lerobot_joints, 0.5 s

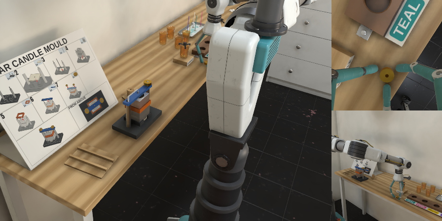R joints 74 102 -92 90 -86 69 -13, 323 -633 14, 0 0 -100, -100 0 0, 40, tips 0 -26 199, 23 13 200, -23 13 200. Torso joints 330. Base. Camera -131 678 718, 36 -72 -59, -87 -49 6
{"j1.pos": 74.4, "j2.pos": 102.0, "j3.pos": -92.3, "j4.pos": 89.8, "j5.pos": -86.4, "j6.pos": 69.4, "j7.pos": -12.8, "grip.pos": 23, "thumb_x.pos": 0.0, "thumb_y.pos": -26.1, "thumb_z.pos": 199.4, "index_x.pos": 23.2, "index_y.pos": 13.2, "index_z.pos": 199.7, "middle_x.pos": -22.7, "middle_y.pos": 13.5, "middle_z.pos": 199.8, "t1.pos": 329.5, "forward.pos": 0.0, "left.pos": 0.0, "turn_left.pos": 0.0}

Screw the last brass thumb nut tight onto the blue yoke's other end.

{"j1.pos": 74.4, "j2.pos": 102.0, "j3.pos": -92.3, "j4.pos": 89.9, "j5.pos": -86.4, "j6.pos": 69.4, "j7.pos": -12.8, "grip.pos": 5, "thumb_x.pos": 0.0, "thumb_y.pos": -15.5, "thumb_z.pos": 198.4, "index_x.pos": 10.1, "index_y.pos": 5.8, "index_z.pos": 197.0, "middle_x.pos": -9.2, "middle_y.pos": 5.7, "middle_z.pos": 197.0, "t1.pos": 329.5, "forward.pos": 0.0, "left.pos": 0.0, "turn_left.pos": 0.0}
